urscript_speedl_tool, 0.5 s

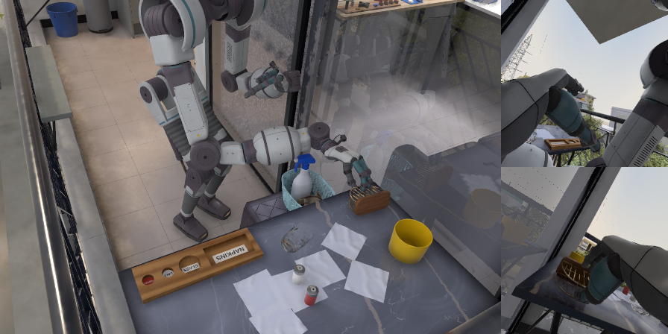R 444 991 1073, 37 68 -64, 26 -73 -62, 56, tips 22 20 153, 30 96 155, 6 95 155. L 52 765 1334, -80 16 -57, -28 75 60, 119, tips 21 14 152, 30 -130 154, 6 -130 154. Base. Camera 1767, 3 65 76, 100 -5 0

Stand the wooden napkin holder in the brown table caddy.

speedl(in_tool([0.000, 0.069, 0.012, 0.00, 0.00, 0.00]), a=5) # right
rq_move(154) # right
set_thumb([0.000, -0.002, 0.000]) # right
set_index([0.000, -0.016, 0.000]) # right
set_middle([0.000, -0.016, 0.000]) # right
speedl(in_tool([0.000, 0.000, 0.000, 0.00, 0.00, 0.00]), a=5) # left
rq_move(0) # left
set_thumb([0.000, 0.000, 0.000]) # left
set_index([0.000, 0.000, 0.000]) # left
set_middle([0.000, 0.000, 0.000]) # left
set_base([0.000, 0.000, 0.000])
